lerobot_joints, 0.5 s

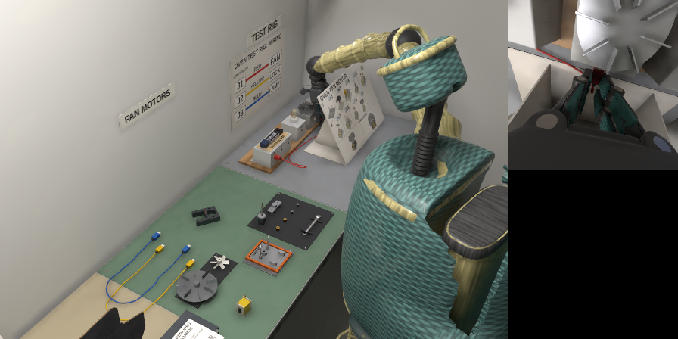R joints 117 39 14 64 139 67 -19, 818 -625 70, -19 -5 -98, 24 -97 0, 15. Torso joints 696. Base. Camera -414 1018 1276, 57 -57 -59, -70 -71 1
{"j1.pos": 117.2, "j2.pos": 38.9, "j3.pos": 14.2, "j4.pos": 64.1, "j5.pos": 139.0, "j6.pos": 66.6, "j7.pos": -18.6, "grip.pos": 13, "t1.pos": 696.1, "forward.pos": 0.0, "left.pos": 0.0, "turn_left.pos": 0.0}

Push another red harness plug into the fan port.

{"j1.pos": 116.0, "j2.pos": 38.2, "j3.pos": 15.1, "j4.pos": 62.0, "j5.pos": 139.6, "j6.pos": 67.3, "j7.pos": -18.8, "grip.pos": 0, "t1.pos": 696.1, "forward.pos": -0.1, "left.pos": 0.0, "turn_left.pos": 0.0}
